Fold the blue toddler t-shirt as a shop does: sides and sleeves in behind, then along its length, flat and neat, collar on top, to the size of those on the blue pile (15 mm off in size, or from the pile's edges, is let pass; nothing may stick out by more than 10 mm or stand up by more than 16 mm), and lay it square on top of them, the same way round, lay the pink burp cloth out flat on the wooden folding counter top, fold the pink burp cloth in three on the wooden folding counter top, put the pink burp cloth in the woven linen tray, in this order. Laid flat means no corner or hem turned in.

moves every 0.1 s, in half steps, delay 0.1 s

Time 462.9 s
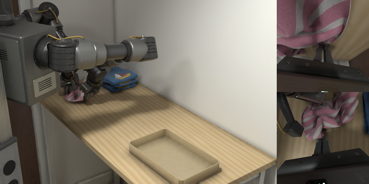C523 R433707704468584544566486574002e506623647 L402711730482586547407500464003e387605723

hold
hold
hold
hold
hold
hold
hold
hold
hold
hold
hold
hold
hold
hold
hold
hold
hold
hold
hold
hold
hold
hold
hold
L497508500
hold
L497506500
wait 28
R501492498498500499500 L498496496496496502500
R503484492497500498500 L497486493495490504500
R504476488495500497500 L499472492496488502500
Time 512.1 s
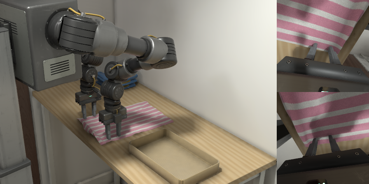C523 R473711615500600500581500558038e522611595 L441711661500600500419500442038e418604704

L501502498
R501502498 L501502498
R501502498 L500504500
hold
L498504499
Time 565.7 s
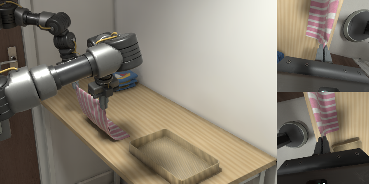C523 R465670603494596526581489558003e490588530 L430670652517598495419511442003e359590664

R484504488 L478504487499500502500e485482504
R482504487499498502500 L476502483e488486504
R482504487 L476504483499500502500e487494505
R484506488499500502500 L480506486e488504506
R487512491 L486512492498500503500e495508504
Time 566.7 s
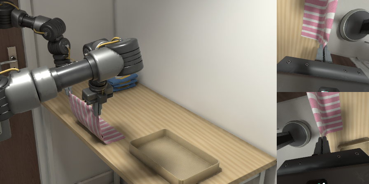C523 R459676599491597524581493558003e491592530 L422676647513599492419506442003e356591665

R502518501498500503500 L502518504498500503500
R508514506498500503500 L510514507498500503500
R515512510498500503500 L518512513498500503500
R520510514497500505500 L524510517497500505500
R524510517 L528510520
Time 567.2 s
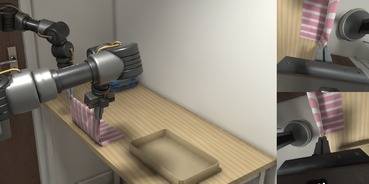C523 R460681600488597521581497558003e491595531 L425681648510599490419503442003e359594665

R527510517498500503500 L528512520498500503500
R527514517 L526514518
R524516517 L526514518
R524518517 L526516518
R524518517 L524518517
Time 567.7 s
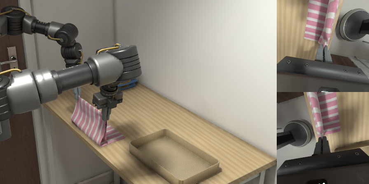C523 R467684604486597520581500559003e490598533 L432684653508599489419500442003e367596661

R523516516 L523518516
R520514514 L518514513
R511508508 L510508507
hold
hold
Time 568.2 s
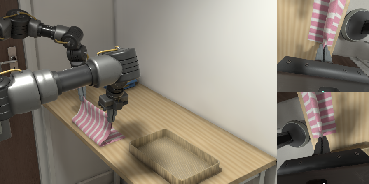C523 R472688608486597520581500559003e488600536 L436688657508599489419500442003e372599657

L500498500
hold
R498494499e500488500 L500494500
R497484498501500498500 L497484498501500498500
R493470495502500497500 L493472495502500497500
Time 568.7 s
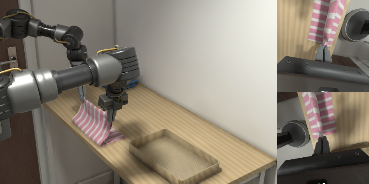C523 R471687608486597520581500559003e488600536 L436687657508599489419500442003e372599657

R490462493503500495500 L490462493503500495500
R490454493503500495500 L490454493503500495500
R490454493502500497500 L489452492502500497500
R489450492502500497500 L487450491502500497500
R485446490503500495500 L485446490503500495500
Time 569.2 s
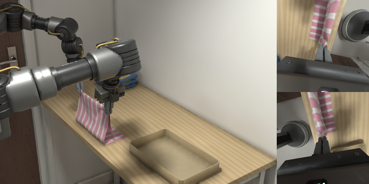C523 R469676606490597523581495558003e489593533 L434676655512599492419505442003e367593660

R482440487505500493500 L484440488505500493500e467458508
R480434486505500493500e496450482 L479436485505500493500
R480434483503500492500 L477434484505500493500
R477438484505500493500 L477438484503500495500
R476448485503500495500 L477446484503500495500
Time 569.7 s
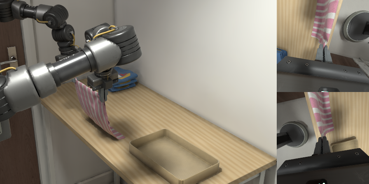C523 R464661603496596527581488558003e489582529 L429661651518598496420513442003e358583663

R477450484503500495500 L477450484503500495500e469462502
R478456482503500495500 L477456484503500495500e467456498
R476458483503500495500 L476460483503500495500e468456497
R474466482503500495500 L474466482503500495500
R474474482503500495500 L474474482503500495500
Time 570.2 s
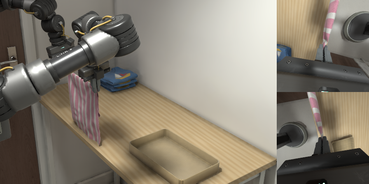C523 R458649598500595530580482557003e488574525 L423649647523597500420518442003e350573663

R474486482503500495500 L474486482502502497500
R472494480 L472494480501502498500
R469500478 L469500478501500498500
R467502477 L467502477
R471504479500500497500 L471502479
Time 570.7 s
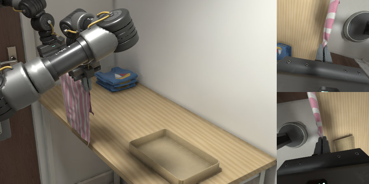C523 R451647593503595532580479557003e487570524 L416647642526597502421522443003e343570664

R477504484 L477504484
R485508490 L485510490500500500500
R493516495499500502500 L493516495
R498526499 L500524497499500502500
R500536500499498502500 L500534500
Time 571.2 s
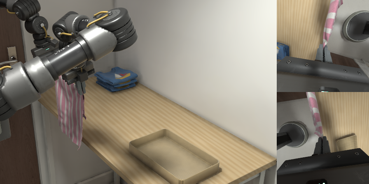C523 R447649590503595532579478557003e486570526 L411649639526597502421522443003e341571665

R498542499498498503500e507526507 L500542500499500502500
R498544499e507526507 L498544499499500502500e508522506
R498540499 L498540499e509520504
R498534499499500502500 L498534499499500502500e507518505
R498522499 L498524499
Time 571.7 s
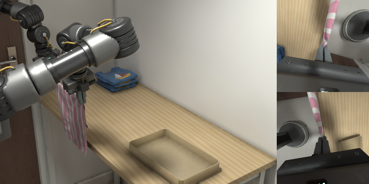C523 R446659590502595531579480558003e487576528 L411659639524597501421520443003e343577667

R500510500 L500512500499500502500
hold
hold
hold
hold
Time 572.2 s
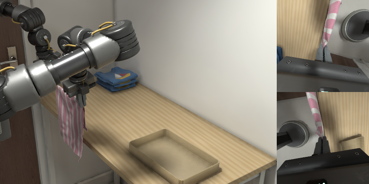C523 R446661590501595530579481558003e488579529 L411662639523597500420519443003e344579667

hold
hold
hold
hold
hold
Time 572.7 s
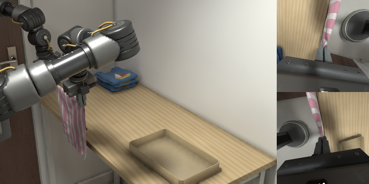C523 R446661590501595530579481558003e488579529 L411662639523597500420519443003e344579667

hold
hold
hold
hold
hold
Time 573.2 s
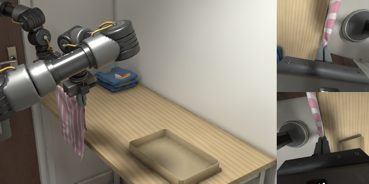C523 R446661590501595530579481558003e488579529 L411662639523597500420519443003e344579667

R505508503 L505506503
R513516509499500502500 L513514509
R521524512 L520522514499500502500
R526526516 L524526517
R526524518500500503500 L527524517
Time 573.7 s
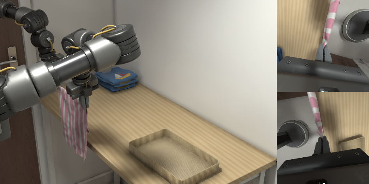C523 R449665592500596530580482558003e489582529 L414665641523597499420518443003e345581667

R525522520 L526522518499500502500
R526518518 L526520518
R528516520 L528518520
R529516521499502502500 L529516521500500500500
R531514522 L531512522499500502500
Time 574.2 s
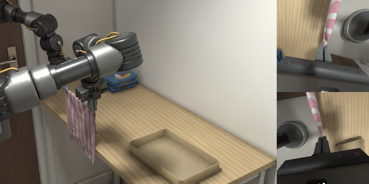C523 R456670597499596529580483558003e490587529 L421670646522598498420517442003e351585667

R533514523499500502500 L533512523
R533512523 L533512523
R533510523499500502500 L533512523500500500500
R533508523e497502508 L534510521499500502500
R533508523499500502500 L533508523
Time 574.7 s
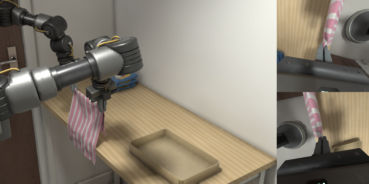C523 R465673603497596528580485558003e491591530 L429673652520598497420515442003e357588665

R531508522 L533508523
R531508522 L531506522
R531506522 L531504522
R531504522 L531504522
R531504522 L531506522e527502482
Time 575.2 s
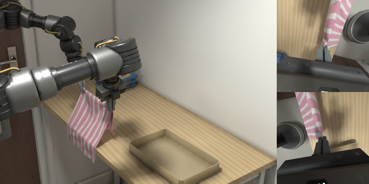C523 R473675609497596527580486558003e489592532 L438675658520598497420514442003e364590661

R533504523501500498500 L531504522
R532504520 L533502523
R529502521 L531504522501500498500
R528504520501500498500 L528504520
R526504518 L524504517
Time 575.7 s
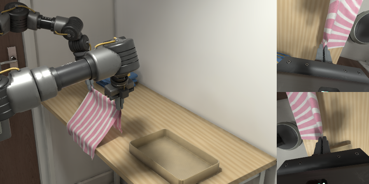C523 R481676615497596528580486558003e488594536 L446677663520598497420515442003e372592656

R524502517 L523502516
R521502515501502498500 L521502515
R515502510 L516500512501500498500
R509500504 L508500506
R503498502
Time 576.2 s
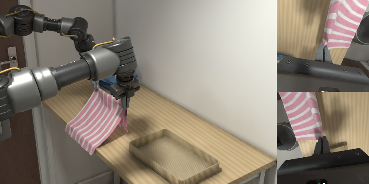C523 R486677618498596528580485557003e486595539 L451677667521598497420515442003e378594652

L500500500
hold
hold
hold
hold
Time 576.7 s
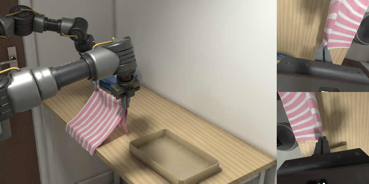C523 R486677619498596529580484557003e486595539 L451677667521598497420516442003e379594651

hold
hold
hold
hold
hold
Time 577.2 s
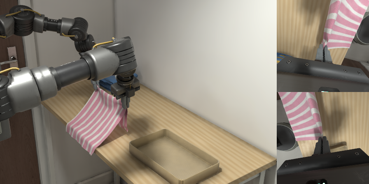C523 R486677619498596529580484557003e486595539 L451677667521598498420516442003e379594651

hold
R503500502501500498500 L503498502501500498500
R508498506502500497500 L508498506503500495500
R511498508503500495500 L511498508503500495500
R513498509503500495500 L513500509503500495500
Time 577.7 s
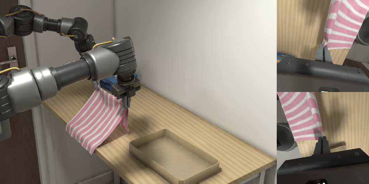C523 R487677619500596530580483557003e486595539 L452677668523597499420518443003e378594652

R515498510503500495500 L515498510503500495500
R515498510503500495500 L516498512503500495500
R515498510503500495500 L516498512503500495500
R515498510503500495500e495494507 L515498510503500495500
R513498509503500495500 L511498508503500495500
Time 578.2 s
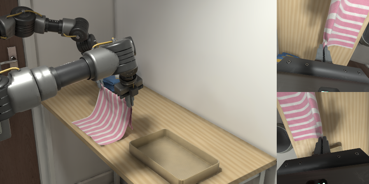C523 R491677622504595532579478557003e485595540 L456677671526596502421523443003e380595650

R510498507503500495500 L510498507503500495500
R505500503502500497500 L505498503
hold
hold
hold
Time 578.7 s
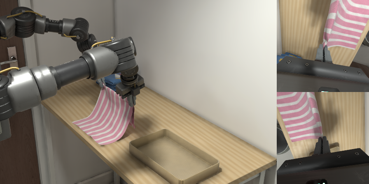C523 R493677623506594534579474556003e485594540 L458676672529596503421526444003e380596650

hold
hold
hold
hold
hold
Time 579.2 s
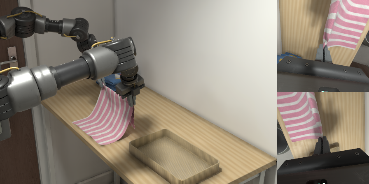C523 R493677623506594534579474556003e485594540 L458676672529596503421526444003e380596650

hold
R495506497 L495506497
R489514492 L489514492
R482520487 L484520488
R480520486 L482522487501500498500
R479518485501500498500 L479520485
R479516485502500497500 L477516484502500497500
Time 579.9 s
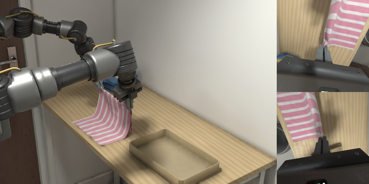C523 R490680621506594534579474556003e486596539 L455680670529596504422526444003e376597654

R476514483503500495500 L476512483502500497500
R474514482 L474512482503500495500
R475514480502500497500 L472514480
R474514482503500495500 L472516480502500497500
R472518480505500493500 L474518482503500495500
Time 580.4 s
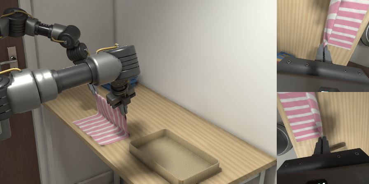C523 R484684617509593536578471556003e489599535 L449684666532595506423530444003e368598660

R472522480505500493500 L474522482505500493500
R472526480505498493500 L472524480504500491500
R472526480506500492500 L472528480504500491500
R472528480506500492500 L472528480506500492500
R474528482506500492500 L474528482506500492500
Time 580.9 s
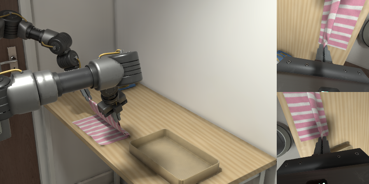C523 R477690612515590540576463554003e490603533 L442690661538592510425537445003e360602665

R476530483506500492500 L474530482506500492500
R476530483507500490500e497518505 L474530482507500490500
R476530483508500489500 L476530483508500489500e476524513
R477528484508500489500 L474530484508500489500e477520511
R480528486507500490500 L479526485508500489500e480522508
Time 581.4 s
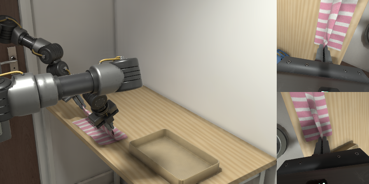C523 R471697607522586546572454552003e490608533 L435697656545588515428546448003e353608668

R484526488507500490500 L483524486507500490500
R486526488506500492500 L484526488506500492500
R489518492506500492500 L487520491505500493500
R489518492505500493500 L489520492505500493500
R489518492505500493500 L489518492505500493500
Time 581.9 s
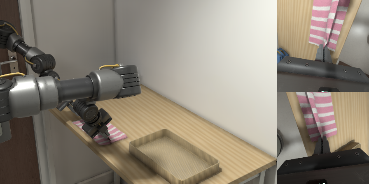C523 R467704604529581550568445549003e489614535 L431704653552583521432554451003e349614670

R492516494505500493500 L490516493505502493500
R493514495505500493500 L492514494505500493500
R493512495503500495500 L493512495505500493500
R495510497503500495500 L495510497503500495500
L497506498502500497500
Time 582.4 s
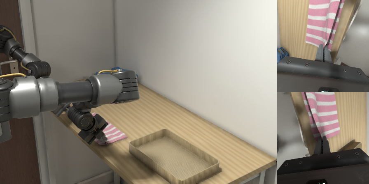C523 R464708603533578553565440547003e488619536 L429708651556579524435560453003e346620670

R498502499501500498500
hold
hold
hold
R502498501500500500507 L503498502500500500506
R505496503500500500514 L505496503500500500514
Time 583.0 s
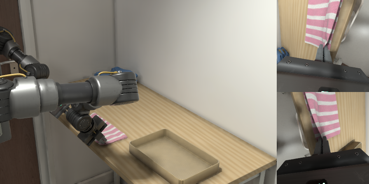C523 R464708603534577554564439546003e488620536 L428709651557578524436561454003e345621670

R507494505 L507494505
R507494505500500500505 L505494503500500500511
R505494503 L505494503
R503496502500500500504 L503494502500500500503
R500496500 L500496500
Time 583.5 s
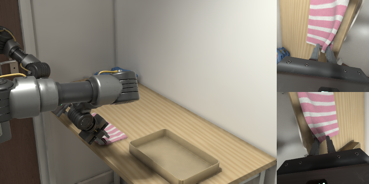C523 R465707604534577554564439546022e488619535 L430707652557578524436561454022e346620670

R497498498500500500503 L498498496500500500503
R492498494 L492498494
R489498492 L489498492
R487498491 L487498491
R487498491e497498508 L487498491
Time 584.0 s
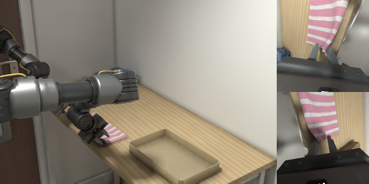C523 R464707603534577554564439546029e488619536 L428707651557578525436561454028e345620670

R485498490e497496510 L485498490
R484498488e495498511 L482498487
R482498487e493504510 L482498484
R480498486e491502513 L480498486
R482498487e494502513 L484498488
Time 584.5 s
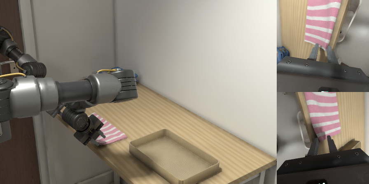C523 R460706600534577554564439546029e487619538 L424706648557578524436562454028e343620671

R487498491e495500511 L487498491
R490494493497500505500e502494501 L490494493497502505500
R492488494494500508500e506482499 L495488497493500510500
R495480494492500511500e506470495 L497478498492500511500
R496474495491500513497 L497474498492500511500
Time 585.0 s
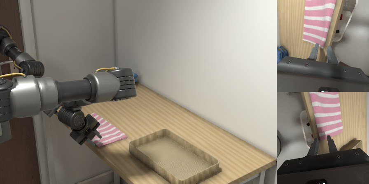C523 R457705598532579553566441547029e486618539 L421705646555580522434558453028e343617671

R496470495491500513500 L495470497492500511500
R495470497492500511500 L497470498491500513496
R495474497492500511500 L498474496491500513500
R496480499492500511500 L498480496492500511500
R497490498494500508500 L498488499496500509500
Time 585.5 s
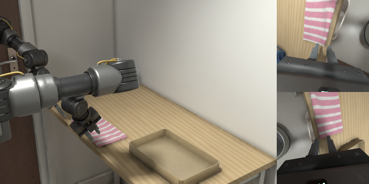C523 R456698597523585547571452551026e488610537 L420698645547587516429548448024e346608671

hold
R500498500
hold
hold
hold
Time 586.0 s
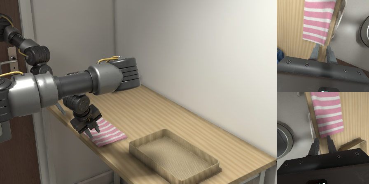C523 R456696596520587545573456552026e489608536 L420696645543589514427544448024e347606670

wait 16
R505504503493500503500 L505504503497500505503e512490496
R510506510487502508500 L513506506495500511500e529486491
R517506517483502510500 L522506511494498515500e535488485
R522506521483502510503 L525506513493498517500
R524508522483502510500 L530506516493498517500
